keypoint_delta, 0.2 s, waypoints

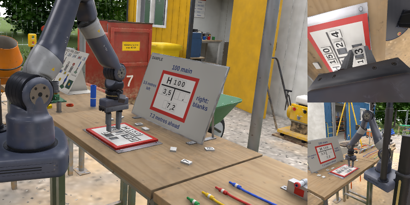R -134 424 1255, 1 100 -1, -73 0 -68, 35. Base. Camera 486, 1 24 97, 100 -6 0

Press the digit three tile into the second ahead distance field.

R483503531495499493504499513
